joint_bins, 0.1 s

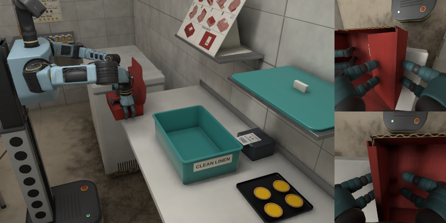R joints 97 25 -118 99 91 -68 -19, 442 -93 851, 0 -7 -100, -3 100 -7, 41, tips 19 -29 113, 19 29 113, -19 29 113, -19 -28 113. L joints 58 51 -71 110 -96 69 145, 437 99 886, 1 -44 -90, -3 90 -44, 41, tips 19 29 113, 19 -29 113, -19 -29 113, -19 28 113. Torso joints 697. Base. Camera 209 -1389 1602, 29 83 -48, 94 -34 -1

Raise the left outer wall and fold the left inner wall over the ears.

128 128 128 128 128 128 128 103 128 128 128 128 128 128 128 128 128 128 128 128 131 124 125 128 121 134 134 91 128 125 125 128 128 128 128 129 129 128 125 126 128 128 128 128
